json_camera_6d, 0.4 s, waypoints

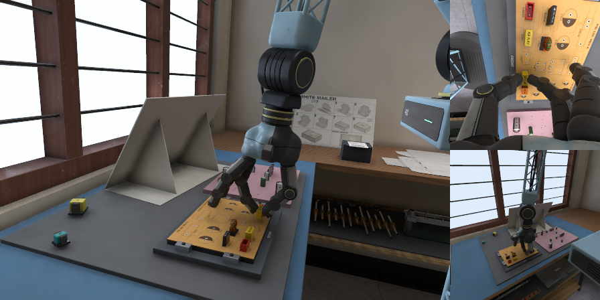R 76 116 635, -14 96 25, -94 -21 26, 7, tips 0 -16 176, 30 95 176, 0 14 177, -30 95 176. Base. Camera 330, 6 -97 -23
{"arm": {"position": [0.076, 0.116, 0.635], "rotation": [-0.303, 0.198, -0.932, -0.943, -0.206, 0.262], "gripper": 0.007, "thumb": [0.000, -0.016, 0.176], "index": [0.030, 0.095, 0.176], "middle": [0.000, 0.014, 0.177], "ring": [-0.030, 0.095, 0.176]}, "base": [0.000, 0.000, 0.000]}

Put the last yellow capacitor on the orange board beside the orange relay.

{"arm": {"position": [0.073, 0.118, 0.638], "rotation": [-0.302, 0.198, -0.932, -0.943, -0.206, 0.262], "gripper": 0.000, "thumb": [0.000, -0.008, 0.172], "index": [0.030, 0.095, 0.176], "middle": [0.000, 0.003, 0.174], "ring": [-0.030, 0.094, 0.176]}, "base": [0.000, 0.000, 0.000]}
